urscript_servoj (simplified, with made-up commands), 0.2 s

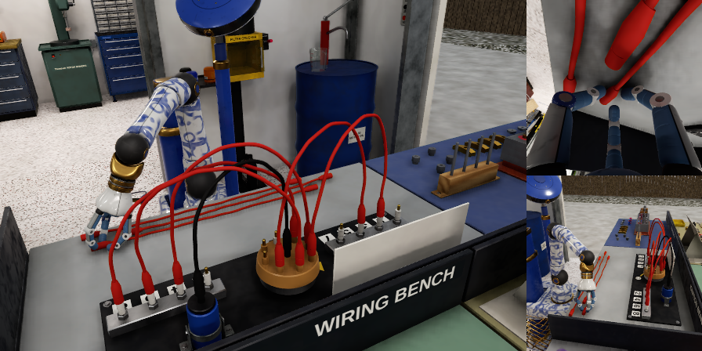R joints 5 -1 -34 108 -23 54 -28, 353 -333 18, 7 -45 -89, 100 2 7, 27, tips 0 -23 147, 15 11 145, -20 11 146. Torso joints 267. Base. Camera 1258 -283 592, -82 36 -45, 42 91 -4
servoj([0.0816, -0.0109, -0.5867, 1.8840, -0.4003, 0.9491, -0.4896])
rq_move(206)
set_thumb([0.000, -0.023, 0.147])
set_index([0.015, 0.011, 0.145])
set_middle([-0.020, 0.011, 0.146])
set_torso([0.267])
set_base([0.000, 0.000, 0.0000])

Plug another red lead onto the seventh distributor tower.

servoj([0.0831, -0.0059, -0.5878, 1.8955, -0.4045, 0.9359, -0.4848])
rq_move(217)
set_thumb([0.000, -0.018, 0.147])
set_index([0.015, 0.009, 0.147])
set_middle([-0.016, 0.009, 0.146])
set_base([0.000, 0.000, -0.0001])
